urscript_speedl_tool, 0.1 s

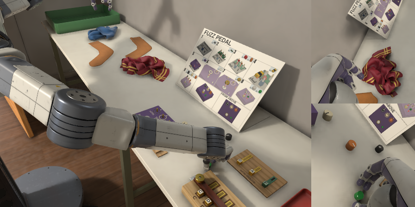R 185 612 498, 0 100 0, 54 0 84, 28, tips 15 25 125, 24 68 125, 6 68 125, -10 40 66, -22 39 60. L -254 301 1184, 1 100 -1, -99 1 14, 36, tips 15 -12 125, 14 -82 125, 6 -44 74, -10 -40 66, -22 -39 60. Base. Camera 627, 1 60 80, 100 -1 0

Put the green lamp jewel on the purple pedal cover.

speedl(in_tool([0.000, 0.000, 0.000, 0.00, 0.00, 0.00]), a=5) # right
rq_move(200) # right
set_thumb([-0.002, 0.060, 0.000]) # right
set_index([0.000, -0.046, 0.000]) # right
set_middle([0.000, -0.050, 0.000]) # right
set_ring([0.000, 0.000, 0.000]) # right
set_little([0.000, 0.000, 0.000]) # right
speedl(in_tool([0.000, 0.000, 0.000, 0.00, 0.00, 0.00]), a=5) # left
rq_move(159) # left
set_thumb([0.000, 0.000, 0.000]) # left
set_index([0.000, 0.000, 0.000]) # left
set_middle([0.000, 0.000, 0.000]) # left
set_ring([0.000, 0.000, 0.000]) # left
set_little([0.000, 0.000, 0.000]) # left
set_base([0.000, 0.000, 0.00])
